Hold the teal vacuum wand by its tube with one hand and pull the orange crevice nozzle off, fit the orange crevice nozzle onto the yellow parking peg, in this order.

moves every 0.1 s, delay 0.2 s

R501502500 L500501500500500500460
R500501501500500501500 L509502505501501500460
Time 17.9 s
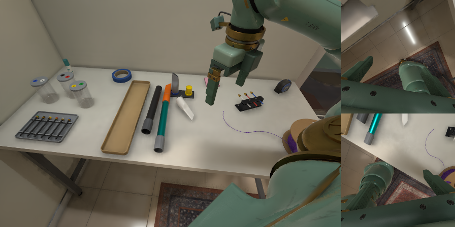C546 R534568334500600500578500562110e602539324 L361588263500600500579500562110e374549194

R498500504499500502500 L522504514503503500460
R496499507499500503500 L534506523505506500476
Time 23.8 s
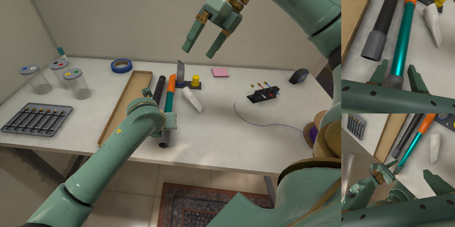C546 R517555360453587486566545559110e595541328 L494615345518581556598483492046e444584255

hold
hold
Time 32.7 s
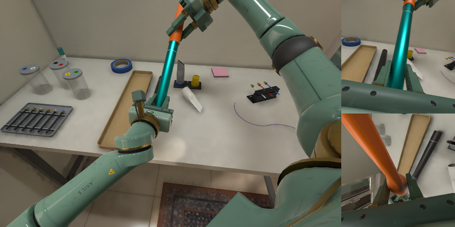C546 R499556392429569486561570537036e571546340 L491587350523519595597505476031e428587248

hold
hold
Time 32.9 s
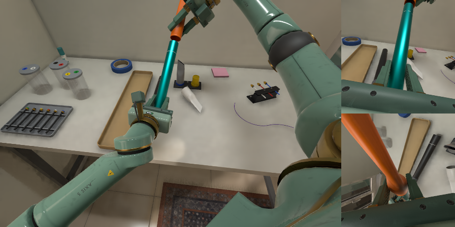C546 R500554395428568486560571537036e569545341 L491587350523520595597505476031e428587247

hold
R505507503505500499500 L500502500497498500500
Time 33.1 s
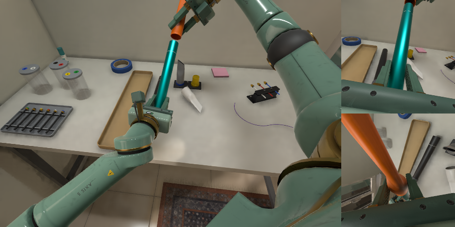C546 R501553395428568487561571537036e568544341 L491587350523520595597505476031e428587247

R510513506511499498500 L500504500493497500500
R514517509515498497500 L501506500489495500500
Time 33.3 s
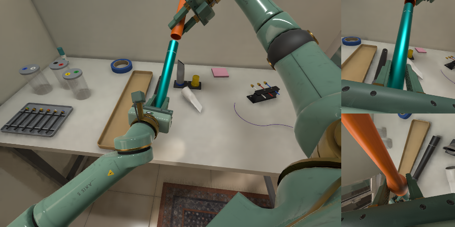C546 R501553395428568487561571537036e568544341 L491587350523520595597505476031e428587248

R516520511517497496500 L501508500487495499500
R516523512518497496500 L501510501486495499500e510490512
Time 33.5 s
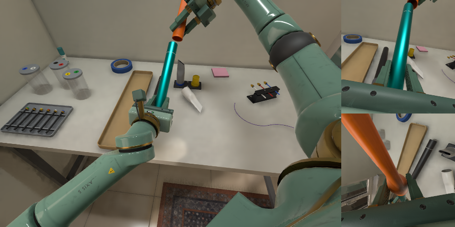C546 R503556397429570492561567542036e570546340 L491588350520524595598503478031e429587248

R516524512518498496500 L501512501486495500500
R517524511518498496500 L502514500486495500500
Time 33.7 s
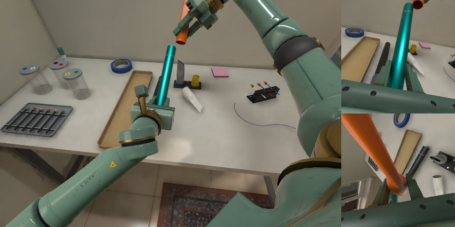C546 R506560399431573499562559551036e573548339 L491590351517533593598501482031e431586250

R517524511519497496500 L503516500485495500500
R516525511519497496500 L503519500485495500500
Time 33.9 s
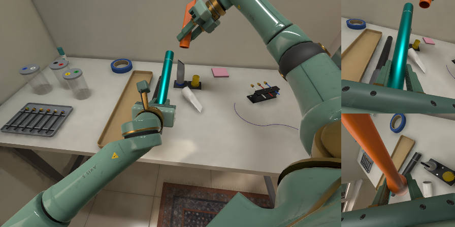C546 R509565402433574507562550560036e577550337 L491592351514543589599499485031e433584252

R516526512518498495500 L504522500485496501500
R517528512518498496500 L505528500485497501500
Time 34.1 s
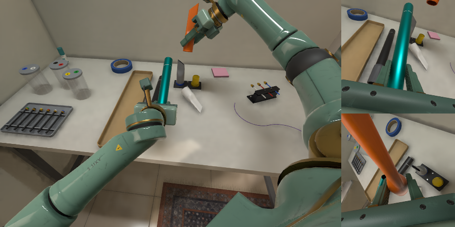C546 R513570404435575516562540567036e582553335 L492595351511552585599498489031e437583254

R517531512518497496500 L507531500486497500500
R516536511518497496500 L506534500490498500500e515495505
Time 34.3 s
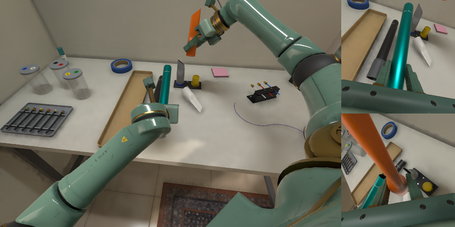C546 R516576407437574525562528573036e586555332 L493600351508562578600497493031e441582256

R514539511516498496500 L504534500493499500500
R509536507512499498500 L501528500
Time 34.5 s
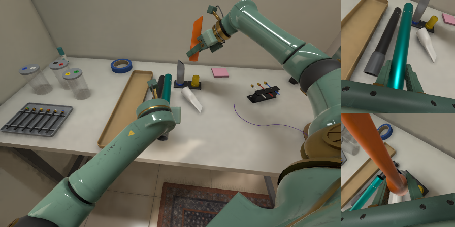C546 R520582410439572533561517577036e590556330 L494607351506570571600497495031e446581257

R505529504507499499500 L501520499
R503517501 L500510499
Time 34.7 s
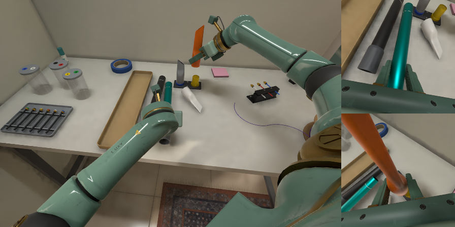C546 R523590412440569540560505580036e592559327 L495614352505574568600497496031e448580258

hold
hold
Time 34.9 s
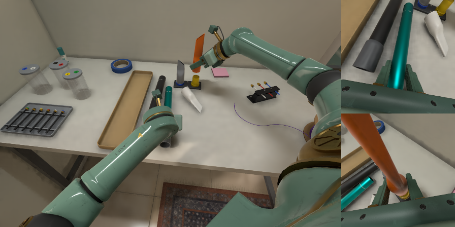C546 R524597413440567544559500581036e593561326 L495618351505574567600496496031e449581257

hold
hold
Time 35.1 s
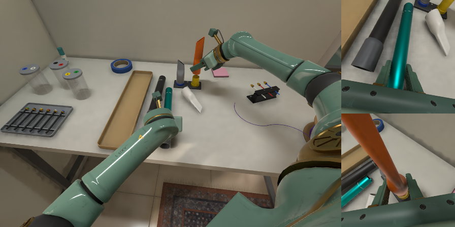C546 R524598413440567544559500581036e593562326 L495619351505574567600496496031e449581257

hold
R499500499
hold
R499500499
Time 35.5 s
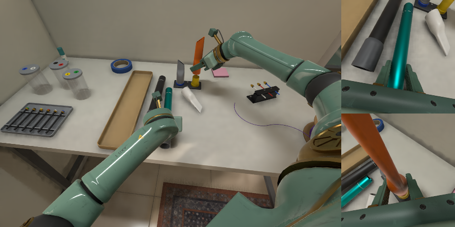C546 R524598413440567544559500581036e593562326 L495619351505574567600496496031e449581257

hold
hold
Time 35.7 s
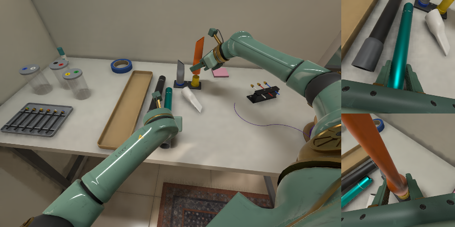C546 R524598413440567544559500581036e593562326 L495619351505574567600496496031e449581257

R501509499 L501501500500500500515
R502516499
R502514499
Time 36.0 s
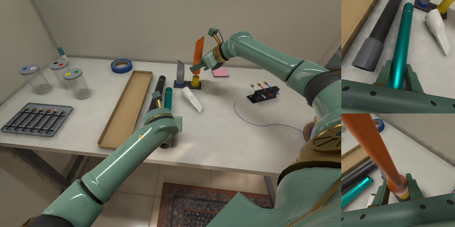C546 R524598413440567544559500581036e593562326 L495619351505574567600496496031e449581257

R502509499
R501507499
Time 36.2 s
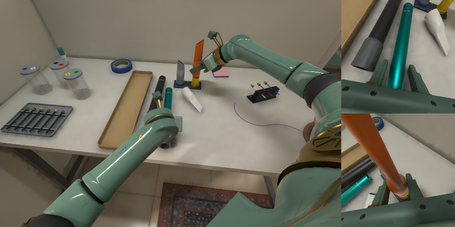C546 R524601413440567544559500581036e593563325 L495619352505574567600496496046e449581257

R500507500
R500506500
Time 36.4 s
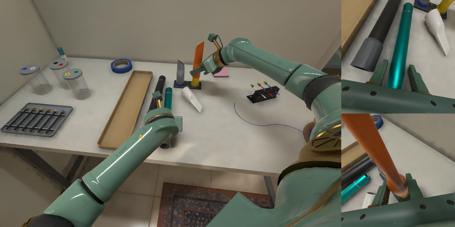C546 R525603413440567544559500581036e593563325 L495619352505574567600496496046e449581257

R500503499
hold
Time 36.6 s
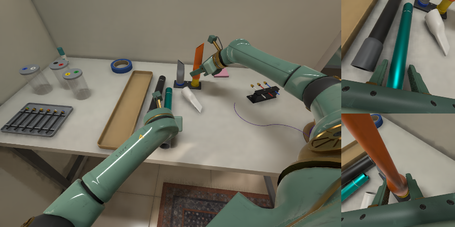C546 R525605413440567544559500581036e592564325 L495619352505574567600496496046e449581257

hold
R500506500 L499493492
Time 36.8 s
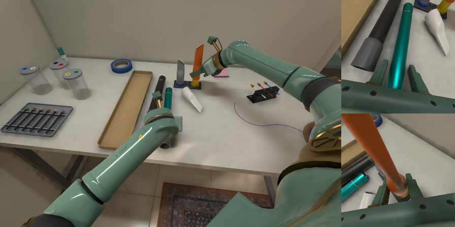C546 R525605413440567544559500581036e592564325 L495619352505574567600496496046e449581257

R500512500500500499500 L498483484
R500515499 L498476477
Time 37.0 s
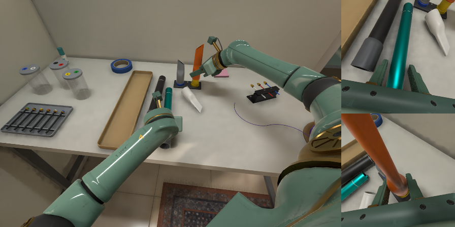C546 R525606413440567544559500581036e592564325 L495619351505574567600496496046e449581257

R500518500 L498472474
R500520500 L498472473e488505495
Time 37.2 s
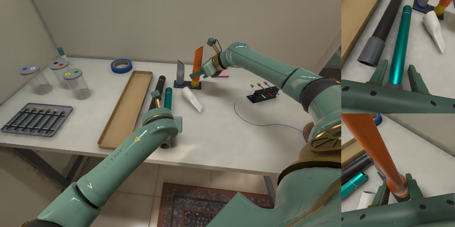C546 R525607413440567544559500581036e592565325 L495614347506574567600496496046e447583256

R501522500499500499500 L498474475500500501540
R501524500 L498479481500500501540
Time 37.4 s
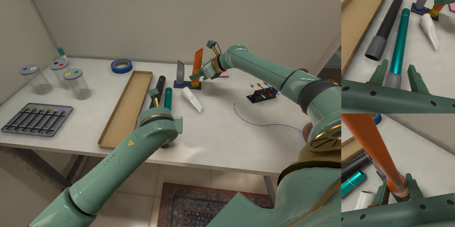C546 R524609413440567544559500580036e591567325 L495608342506574567600496496046e444585254

R500519500 L498485487499500501540
R500514500499500498500 L499492493499500500528
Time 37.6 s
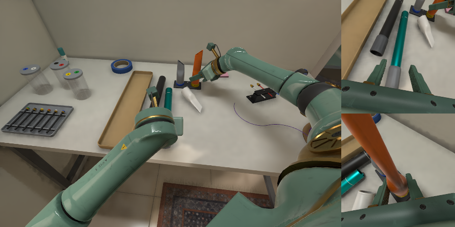C546 R525612413440567544559500580036e591568325 L494602336506573568600496496067e442586253

R500513500
R500506500 L500502501
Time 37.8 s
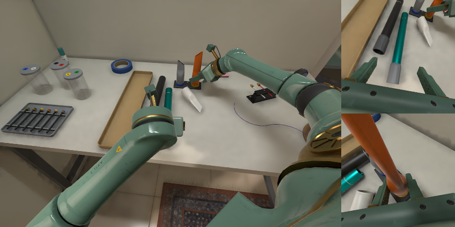C546 R525613414440567544559500580036e590569325 L494599334506574567600497495106e441587253

R500500500500500499500
R500499500
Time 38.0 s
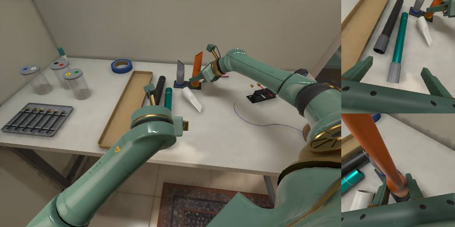C546 R525613413440567544559500580036e590569325 L494599333506574567600496496110e441587253

hold
hold
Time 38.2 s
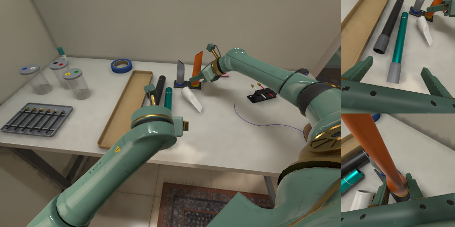C546 R525612413440567544560500580036e591568324 L494599333506574567600496496110e441587252

hold
hold
hold
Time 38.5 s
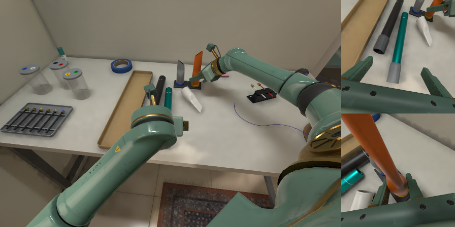C546 R525612413440567544559500580036e591568324 L494599333506574567600496496110e441587252

hold
L501502499
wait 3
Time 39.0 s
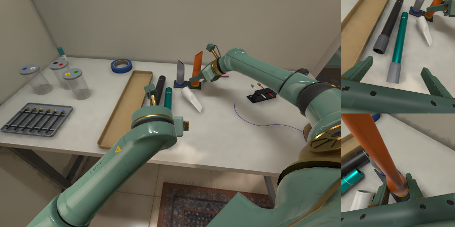C546 R525612413440567544559500580036e591568324 L494599333506574567600496496110e441587252

R500499500500500500519
hold
hold
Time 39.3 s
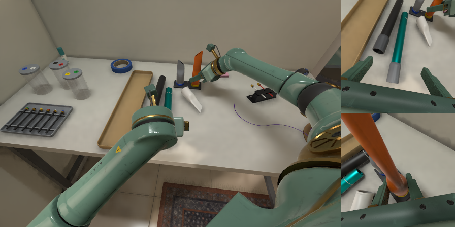C546 R525612413440567544559500580036e591568324 L494599333506574567600496496110e441587252

hold
R505496495
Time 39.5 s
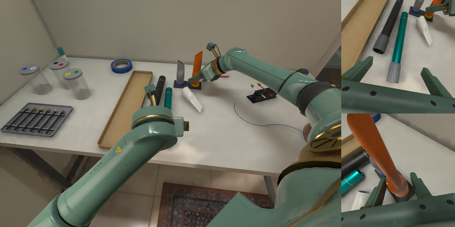C546 R525612413440567544560500580055e591568325 L494599333506574567600496496110e441587252

R514486489
R523477482 L500500499
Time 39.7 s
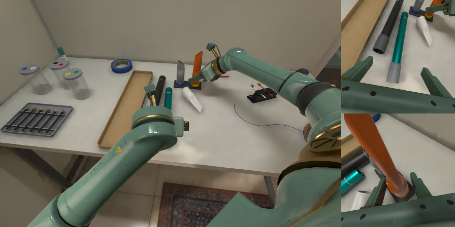C546 R525612413440567544560500580055e591568325 L494599333506574567600496496110e441587252

R529472477
R528472475500498500540
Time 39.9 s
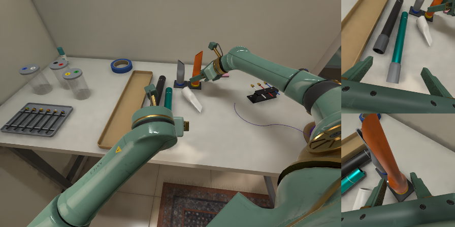C546 R527609411441567544560500580055e595564323 L494599333506574567600496496110e441587252

R523475478500498500540e513410494 Le500499501
R517483486500500499540e502435495 L500501500
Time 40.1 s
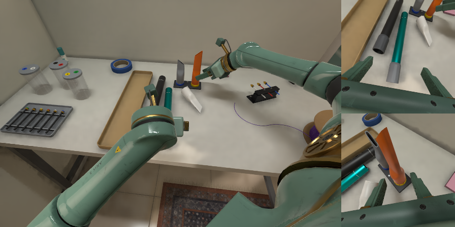C546 R534603406441567545560500580055e602554320 L494599333506574567600496496110e441587252

R513492495e501471495
Re500493499 L501501500
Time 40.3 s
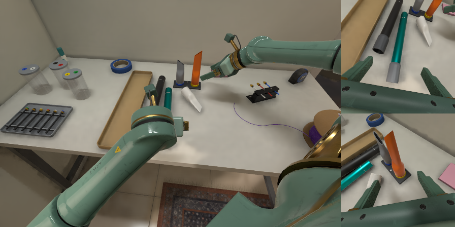C546 R538598402440567544559500581095e605535319 L494599333506574567600496496110e441587252

R501501500
hold
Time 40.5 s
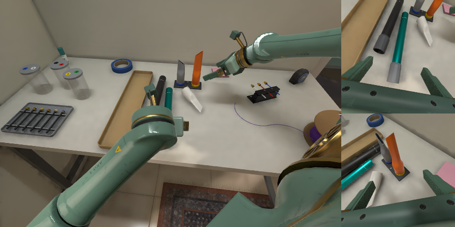C546 R542596400441567545560499580110e606529318 L494599333506574567600496496110e441587252

hold
R500501499
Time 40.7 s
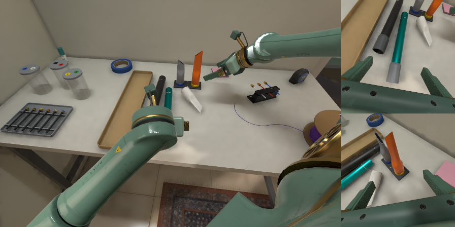C546 R542596400441567544560500580110e606529318 L494599333506574567600496496110e441587252

hold
hold
